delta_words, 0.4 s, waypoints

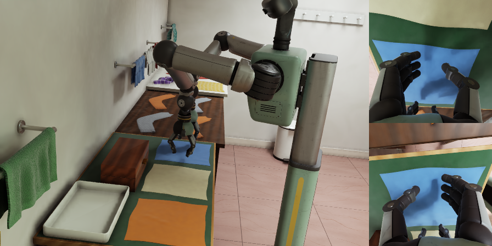R 65 691 1779, -1 100 -1, 100 1 -9, 45, tips 0 -32 145, 23 31 146, 0 30 147, -23 31 146. L 42 691 1598, 0 100 0, -100 1 9, 44, tips 0 33 145, 23 -29 146, 0 -29 146, -23 -29 146. Base. Camera 733, 3 33 94, 100 -8 0

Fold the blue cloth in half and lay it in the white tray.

R down 11 away 1 tipaway 0 close 1t500501499i500500500m500500500r500500500 L down 13 away 2 tipaway 0 open 2t500500500i500498501m500498501r500498501 B500500500
